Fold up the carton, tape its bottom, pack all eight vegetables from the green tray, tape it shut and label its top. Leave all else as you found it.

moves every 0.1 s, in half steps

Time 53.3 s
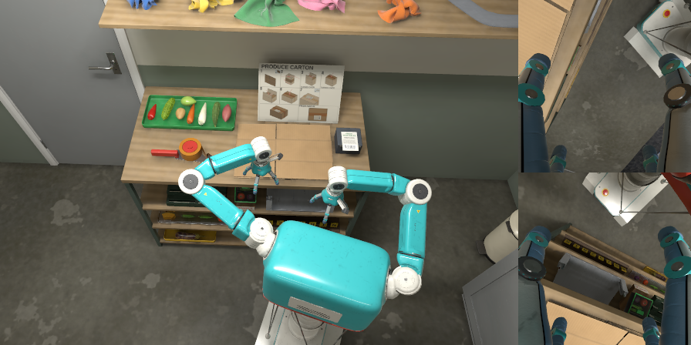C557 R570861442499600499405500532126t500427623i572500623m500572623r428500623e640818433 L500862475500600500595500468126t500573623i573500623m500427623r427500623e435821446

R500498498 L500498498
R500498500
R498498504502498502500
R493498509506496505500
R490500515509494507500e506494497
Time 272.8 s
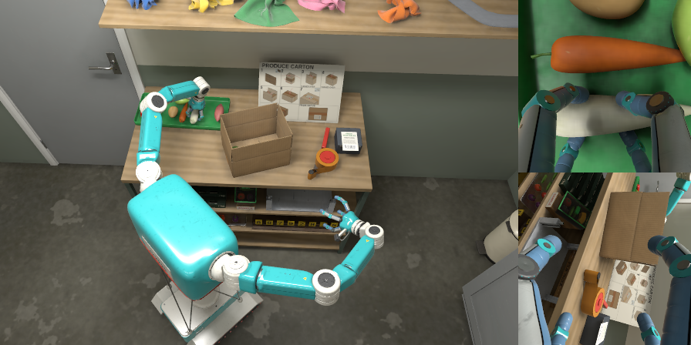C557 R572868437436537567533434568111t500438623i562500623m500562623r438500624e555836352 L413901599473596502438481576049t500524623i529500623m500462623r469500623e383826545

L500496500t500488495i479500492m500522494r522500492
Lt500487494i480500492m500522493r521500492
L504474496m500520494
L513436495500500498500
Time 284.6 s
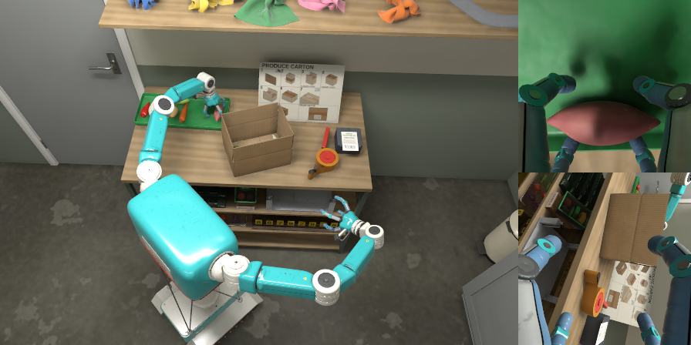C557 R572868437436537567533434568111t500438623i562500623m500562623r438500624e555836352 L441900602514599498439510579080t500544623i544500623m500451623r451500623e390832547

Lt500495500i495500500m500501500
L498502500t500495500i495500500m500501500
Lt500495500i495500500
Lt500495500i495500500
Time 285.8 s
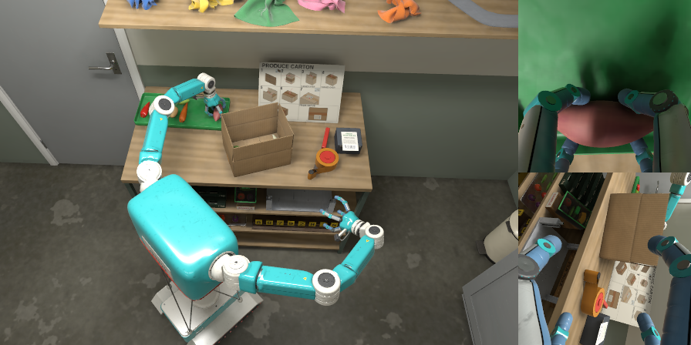C557 R572868437436537567533434568111t500438623i562500623m500562623r438500624e555836352 L441901602513599498439510579061t500527623i527500623m500452623r451500623e390833547

Lt500495500i494500500
Lt500495500i494500500
Lt500495500i494500500
Lt500499500i497500499m500502501r502500500
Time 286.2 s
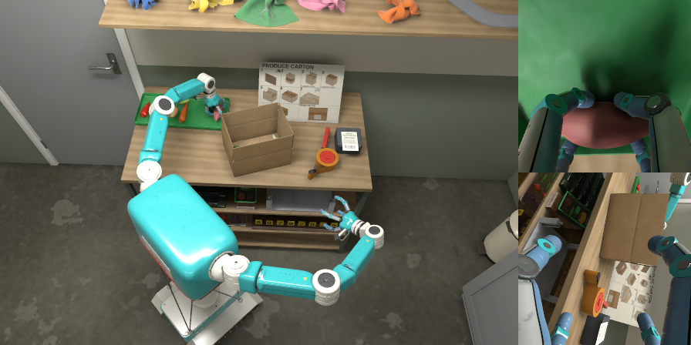C557 R572868437436537567533434568111t500438623i562500623m500562623r438500624e555836352 L441901602513599498439510579057t500522623i522500624m500452623r451500623e390833547

Lt500495497i491500495m500512499r510500499
Lt500490495i484500492m500521498r519500498
Lt500487494i480500490m500524496r523500497
L498488498i481500491
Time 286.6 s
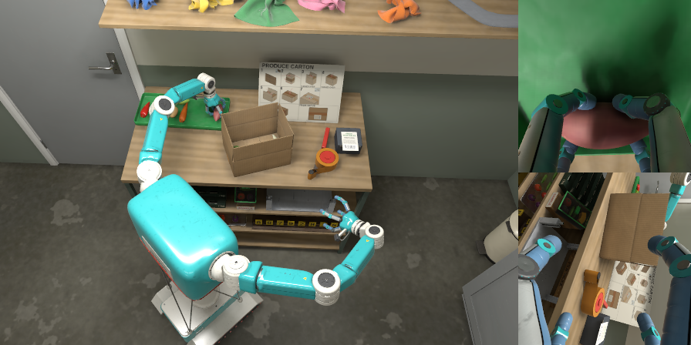C557 R572868437436537567533434568111t500438623i562500623m500562623r438500624e555836352 L441901602514599498439510579053t500520622i520500623m500454623r453500623e390833547

L498454496i482500491
L503414494500498500500r519500497
L513388487498494498500
L526380483498490498500m500523496
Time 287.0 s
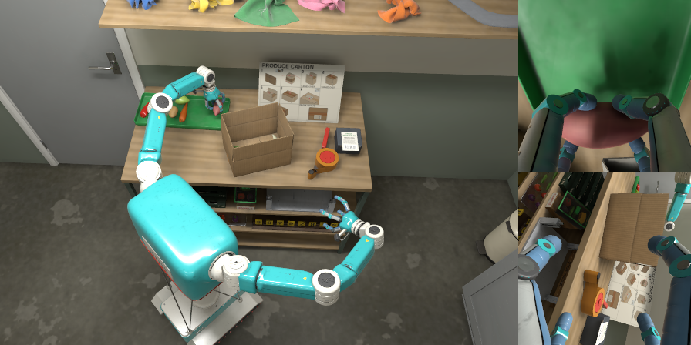C557 R572868437436537567533434568111t500438623i562500623m500562623r438500624e555836352 L442886601514599498438510578052t500520622i520500622m500454623r455500623e389826545

L535380478496488498500
L539378474496488500500
L539378472496488500500
L542380470496488498500
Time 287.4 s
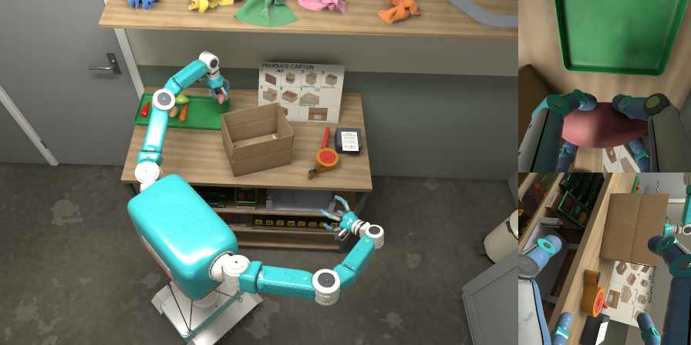C557 R572868437436537567533434568111t500438623i562500623m500562623r438500624e555836352 L450860596515599497431512572052t500520622i520500622m500454623r455500623e397817542

L548392465496488498500
L558408454498488498500i483499492r519499497
L571436438498488500500
L583462425496486500500e533472472
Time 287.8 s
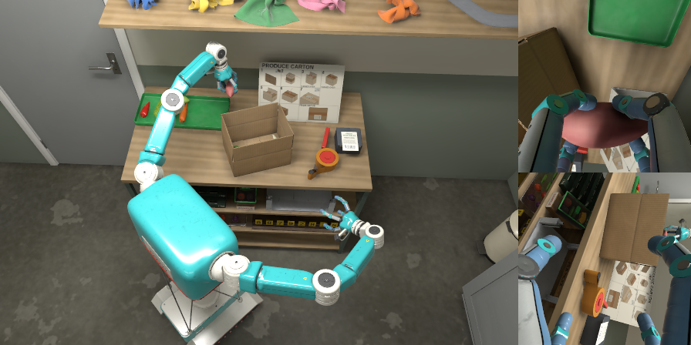C557 R572868437436537567533434568111t500438623i562500623m500562623r438500624e555836352 L463841586516599497425514565052t500520622i520500622m500454623r455500623e409810536

L590482418496486498500e529472477
L592492414496488498500
L593496412496488498500
L594496412496488498500t500489495i484499493r519499497
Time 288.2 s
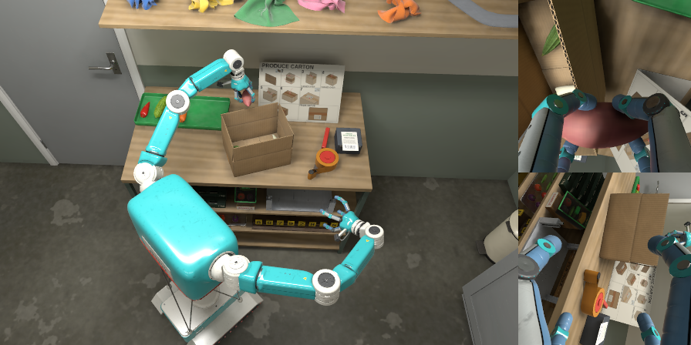C557 R572868437436537567533434568111t500438623i562500623m500562623r438500624e555836352 L483840568518598496419517556052t500520622i520500622m500454623r455500623e416805530

L594494412496488498500
L592498414498488498500i484499493r519499497
L581512423498490498500i484499493r519499497
L566532437498492500500i484499493r519499497
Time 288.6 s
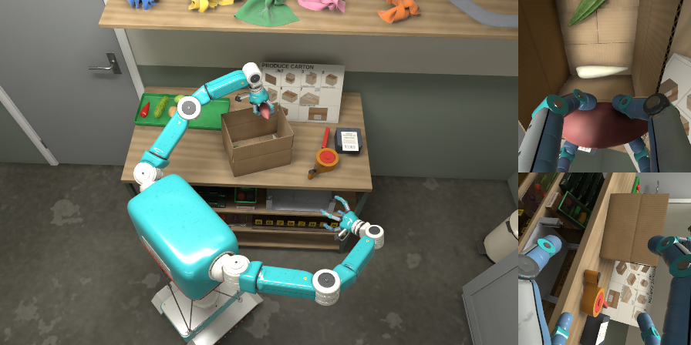C557 R572868437436537567533434568111t500438623i562500623m500562623r438500624e555836352 L503841550519598496415519549052t500520622i520500622m500454623r455500623e429806522

L539566462498494500500i484499493r519499497
L518598484i484499493r519499497
L502614498i484499493r519498497
L498616500i484499493r519498497
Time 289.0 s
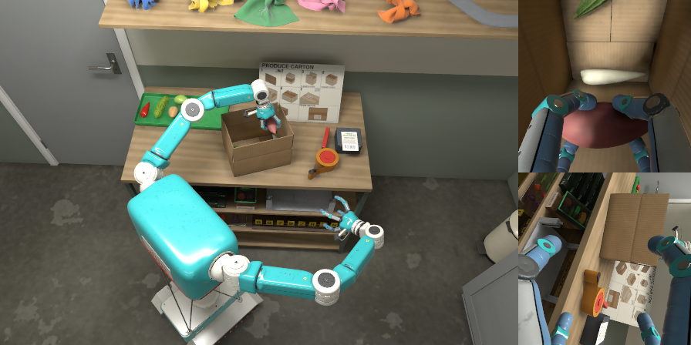C557 R572868437436537567533434568111t500438623i562500623m500562623r438500624e555836352 L509861545519598496413519546052t500520622i520500623m500454623r455500623e429811526

L498612500i484498493r519498497
L498606500i484498493r519498497e502538518
L498594500i484498493r519498497e505532511
L498580498i484498493m501523496r519498497e505532509
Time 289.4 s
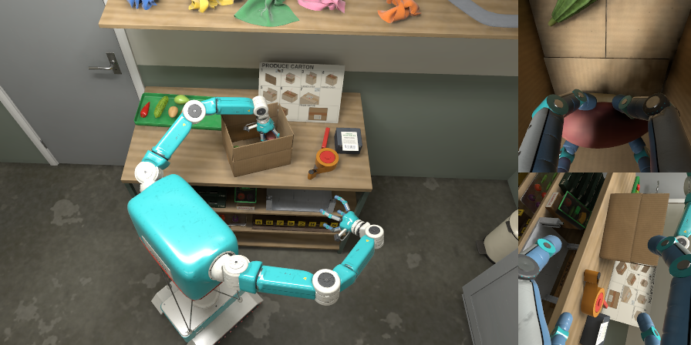C557 R572868437436537567533434568111t500438623i562500623m500562623r438500624e555836352 L508885545519598495413519546052t500520622i520500623m500454623r455500623e429819530

L498564498i484498493m501523496r519498497
L498546500i484498493m501523496r519498497
L498522500i484498493m501523496r519498497
Li484498493m501523495r519498496
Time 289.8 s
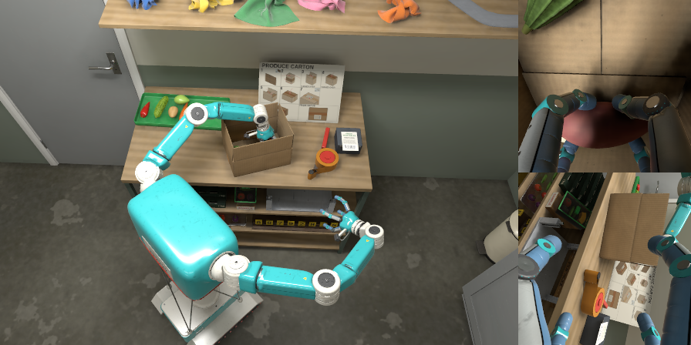C557 R572868437436537567533434568111t500438623i562500623m500562623r438500624e555836352 L508896545519598495414519546052t500520622i520500623m500454623r455500623e430824531

Li484498493m501523495r519498496
L498496500t500490495i484498493m501523495r519498496
L498498500i484498493m501522496r518498497
L498510500i484498493m501522496r518498497
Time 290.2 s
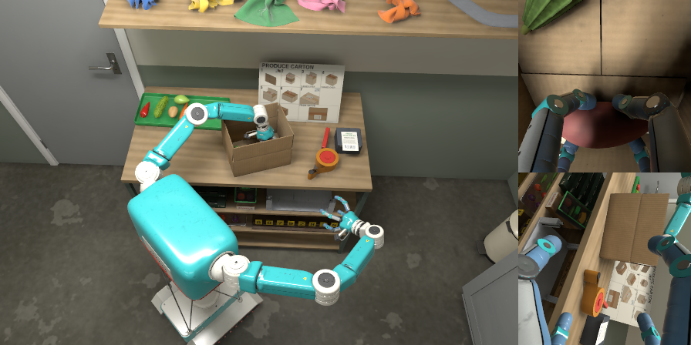C557 R572868437436537567533434568111t500438623i562500623m500562623r438500624e555836352 L508896545519598495414519546052t500520622i520500623m500454623r455500623e430825531

L498520498i484498493m501522496r518498497
L500514498i484498493m501522495r518498497
Li484498493m501522495r518498497
Li484498493m501522495r518498497
Li484498493m501522496r518498497
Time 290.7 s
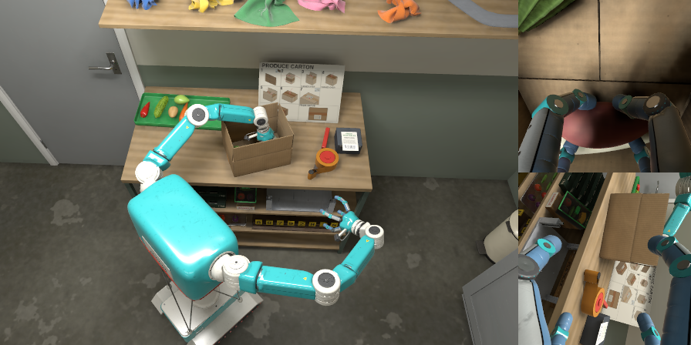C557 R572868437436537567533434568111t500438623i562500623m500562623r438500624e555836352 L508899545519598495414519546052t500520622i520500623m500454623r455500623e430826531

L498496500t500492496i488498495m501517497r514498498
Lt500497499i496499499m500506500r505499500
Lt500501500i501500500m500499500r499500500
L498492498t500502500i502500500m500498500r498500500
L498490498t500503500i503500500m500497500r497500500
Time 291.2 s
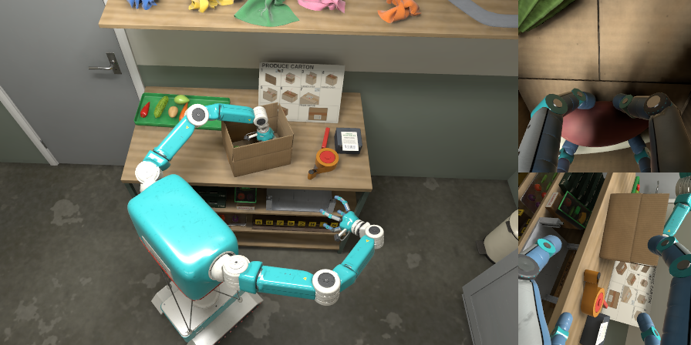C557 R572868437436537567533434568111t500438623i562500623m500562623r438500624e555836352 L508899545519598495414519546055t500521622i522500623m500452623r454500623e430826531

L498484498t500505500i504500500m500496500r495500500
L498476500t500520501i521500500m500489500r488500500
L498456500t500523501i524500500m500487500r487500500
L498436498t500519500i520500500m500492500r492500500
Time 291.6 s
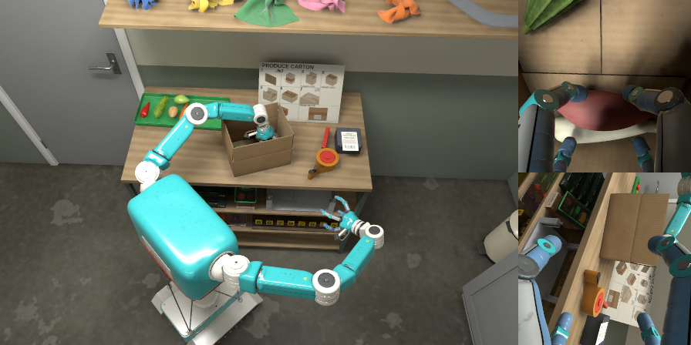C557 R572868437436537567533434568111t500438623i562500623m500562623r438500624e555837352 L508894545519598495414519546081t500537624i537500624m500443623r444500623e429824531

L498418498m500499500r499500500
L498406498m500504500r504500500
L498402498m500506500r506500500
L498402498t500501500m500507500r507500500
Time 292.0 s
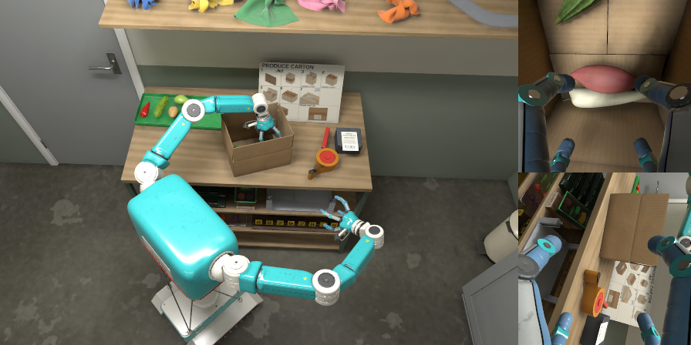C557 R572868437436537567533434568111t500438623i562500623m500562623r438500624e555836352 L508875545519598495414519546090t500547623i547500623m500443623r444500623e428816529

L498402498m500507500r507500500
L498402498m500507500r507500500
L498402498
L496404500
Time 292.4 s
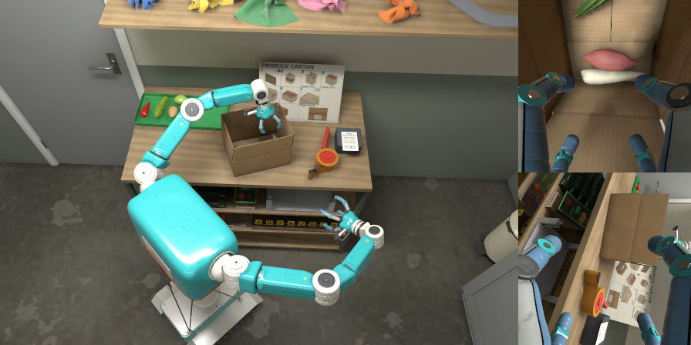C557 R572868437436537567533434568111t500438623i562500623m500562623r438500624e555837352 L508854545519598496413519546083t500547623i547500623m500451623r452500623e430809524

L483416506502500502500m500502500r501500500
L466430514503502506500
L436452531505504513500
L410474546508506519500
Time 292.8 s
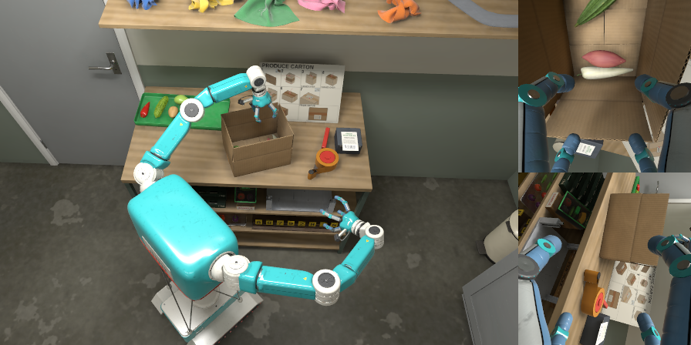C557 R572868437436537567533434568111t500438623i562500623m500562623r438500624e555837352 L501840549514599497413514548082t500547623i547500623m500452623r452500623e429805521

L395488555510506521500
L389492556507508523500
L389494558505508525500
L389496558505508527500
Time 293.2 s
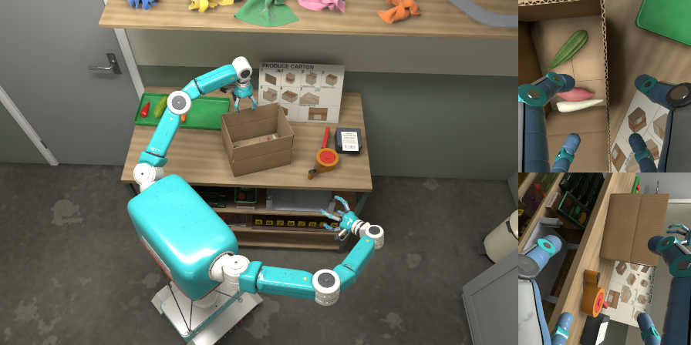C557 R572868437436537567533434568111t500438623i562500623m500562623r438500624e555837352 L478838562498600503415497553082t500547623i547500623m500452623r452500623e416801527

L393508556505510527500
L397522553503510527500e456498519
L404544549501510528500
L410562546501510528500
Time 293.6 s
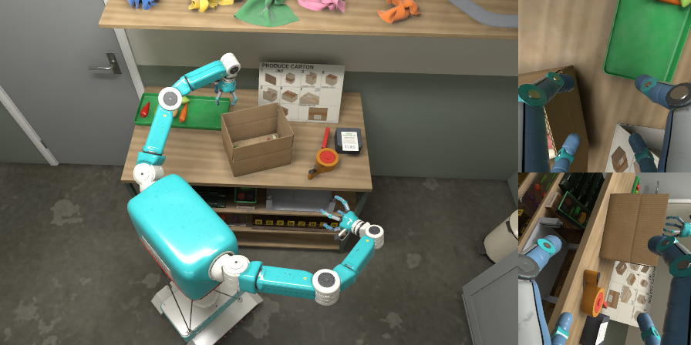C557 R572868437436537567533434568111t500438623i562500623m500562623r438500624e555836352 L455843574478597506422479559082t500547623i547500623m500452623r452500623e406801532

L414578547499508528500
L416580545497508526500
L417582543497510528500
L417582543495510528500
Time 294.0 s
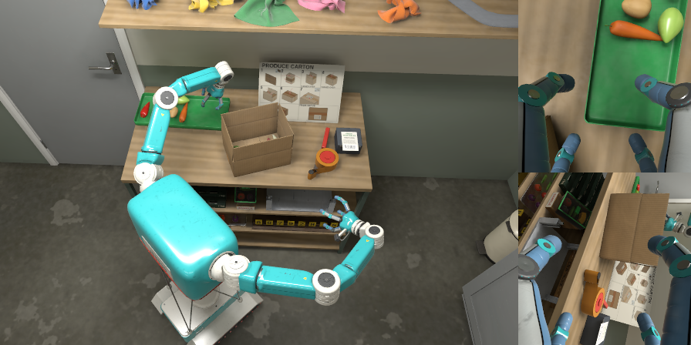C557 R572868437436537567533434568111t500438623i562500623m500562623r438500624e555836352 L436861584459591506432465565082t500547623i547500623m500453623r452500623e400808537

L417582543493510527500
L416582545493510527500
L416582545493510527500
L423574540491508525500
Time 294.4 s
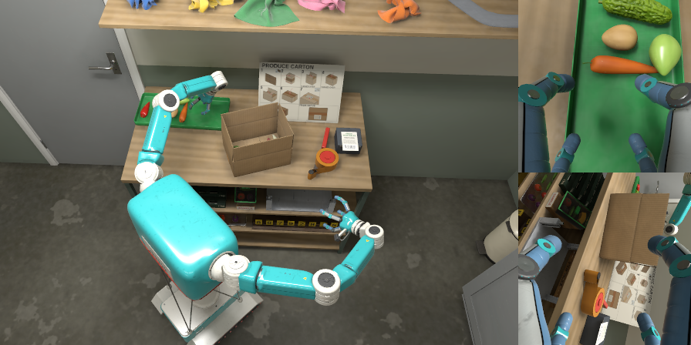C557 R572868437436537567533434568111t500438623i562500623m500562623r438500624e555836352 L418879594441581505446456572082t500547623i547500623m500452623r452500623e398818542

L451546525494506515500
hold
hold
hold
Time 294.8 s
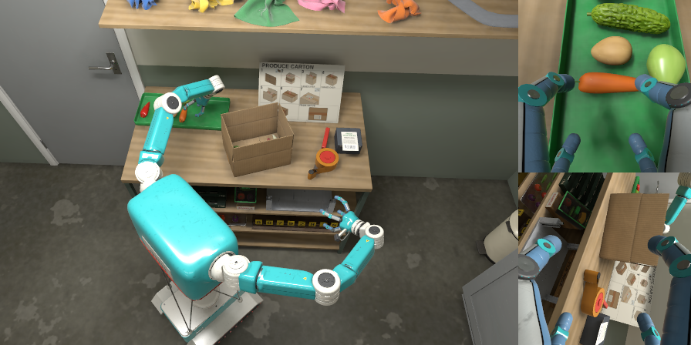C557 R572868437436537567533434568111t500438623i562500623m500562623r438500624e555836352 L412885597436577504451454574082t500547623i547500623m500453623r452500623e399823544

L473520503499502488500t500496500i496500500m500504500r504500500
L449542504499504478500t500495500i495500500m500505500r505500500
L443550504498504480500t500495500m500505500r505500500
L455548503499502488500t500495500i495500500m500505500r505500500e449518506
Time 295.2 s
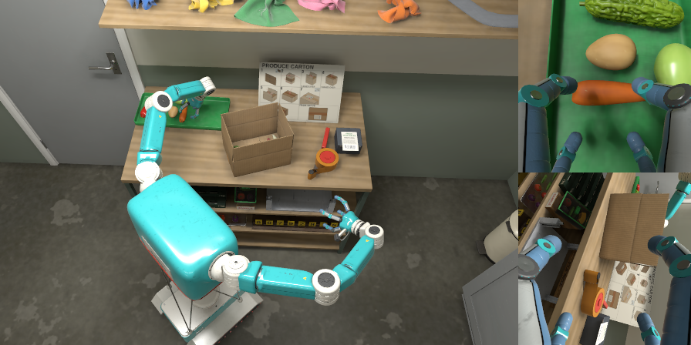C557 R572868437436537567533434568111t500438623i562500623m500562623r438500624e555836352 L404893598445583505447461576073t500543623i543500623m500456623r456500623e388823545

L467544504t500495500i495500500m500505500r505500500e463528506
L473536503t500495500i495500500m500505500r505500500e473528505
L482518500t500495500i495500500m500505500r505500500e486514502
Lt500495500i495500500m500505500r505500500
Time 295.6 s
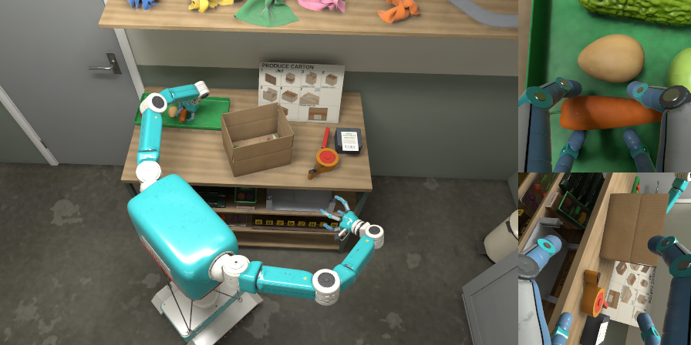C557 R572868437436537567533434568111t500438623i562500623m500562623r438500624e555836352 L399901598447585505447462576062t500537623i538500623m500462623r462500623e382828546

Lt500495500i495500500m500505500r505500500
Lt500495500i494500500m500505500r505500500
L498500500t500495500i494500500m500505500r505500500
Lt500495500i494500500m500504500r505500500
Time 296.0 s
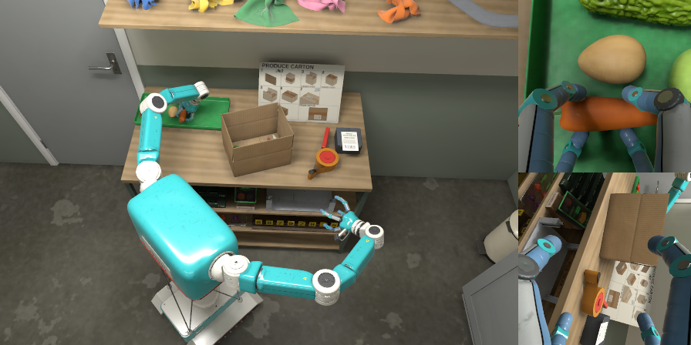C557 R572868437436537567533434568111t500438623i562500623m500562623r438500624e555836352 L398901598447585505447462576050t500531623i532500623m500468623r468500623e382828546

Lt500495500i494500500m500504500r504500500
Lt500495500i499500499m500499500r505500500
Lt500495500i500500499r505500500
Lt500495500r499500500
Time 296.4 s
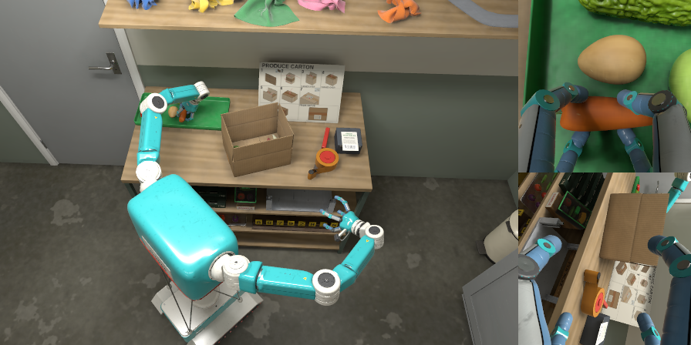C557 R572868437436537567533434568111t500438623i562500623m500562623r438500624e555836352 L398901598447585505447462576044t500525623i531500623m500468623r472500623e382828546

Lt500495500r499500500
Lt500495500
Lt500498499i495500499m500504499r506500498
Lt500493496i487500496m500513496r515500495
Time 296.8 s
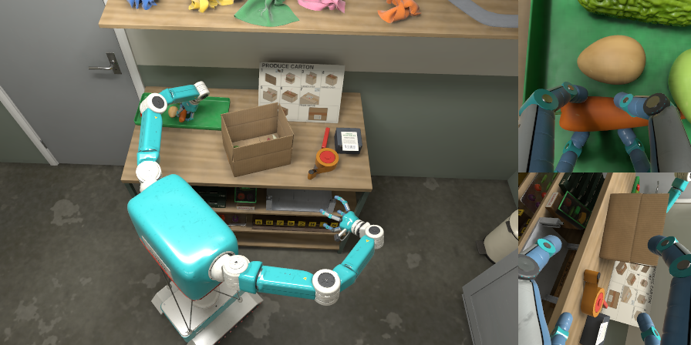C557 R572868437436537567533434568111t500438623i562500623m500562623r438500624e555836352 L398901598447585505447462576041t500522624i531500623m500468623r471500623e382828546

L500496498t500489494i481500493m500520493r521500492
Li484500494m500518494r518500493
L506478497500500498500t500493497i489500497m500513496r514500495
L519444492
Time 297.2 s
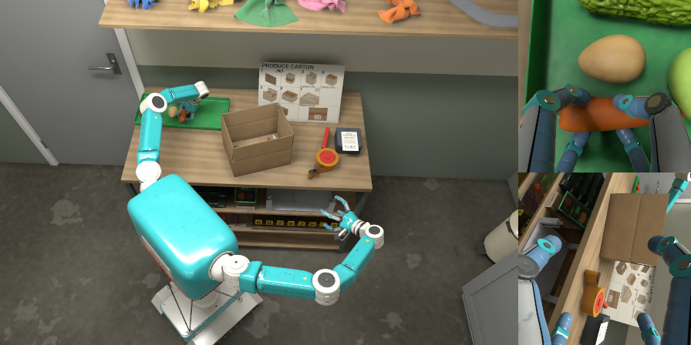C557 R572868437436537567533434568111t500438623i562500623m500562623r438500624e555836352 L399900598447585505447463576037t500521622i528500622m500470622r473500623e382827546

L534416482498498496500
L552408468499494490500t500492497i488500496m499514496r515500495
L565408457498490486500t500491496i486500495m499516495r517499493
L572410452496488485500t500489495i484500494m499518494r519499492
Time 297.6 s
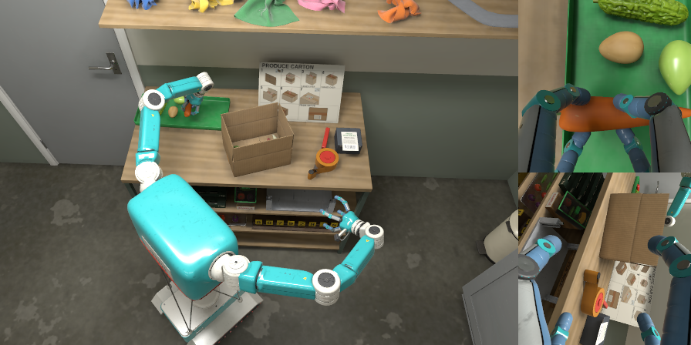C557 R572868437436537567533434568111t500438623i562500623m500562623r438500624e555836352 L410882592453588502441467574038t500521622i528500622m500470622r474500623e382819543

L576410448494488485500i483500494m499519494r520499492
L576410448496488483500m499519493r520499492
L574410448496488483500t500489495m499519493r520499492
L572412448494488483500e534464482
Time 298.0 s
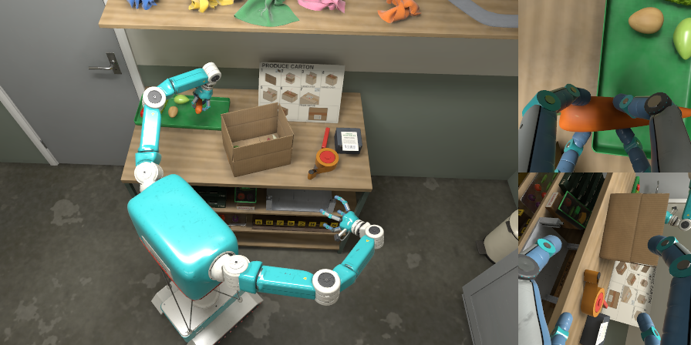C557 R572868437436537567533434568111t500438623i562500623m500562623r438500624e555836352 L427863581464593495432477569037t500521622i528500622m500470622r474500623e387812541

L576414448494488483500
L577414446496488483500m499519493r520499491
L579422445496490485500i484499494m499519493r520499491e547466475
L583436441496490483500i484499494m498519493r520499491e549466473
